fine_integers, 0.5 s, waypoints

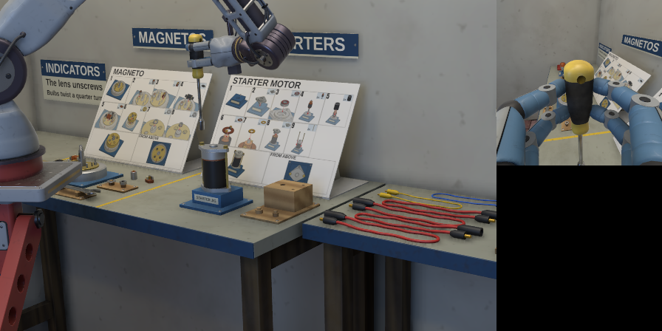R 647 -301 366, 61 78 -12, 79 -61 2, 25, tips 18 -20 146, 18 21 146, -18 20 146, -18 -19 146. Base. Camera -1269 -725 573, 96 16 -24, 15 -99 -4
64686,-30127,36568,-17885,-8989,-16069,2534,1842,-2032,14555,1842,2102,14588,-1842,1965,14582,-1842,-1858,14551,0,0,0

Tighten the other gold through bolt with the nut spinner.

64353,-30042,36151,-17722,-9314,-15594,1081,1860,1219,12871,1842,-2414,11784,-1842,-2341,12168,-1842,2405,11857,-2,-9,2
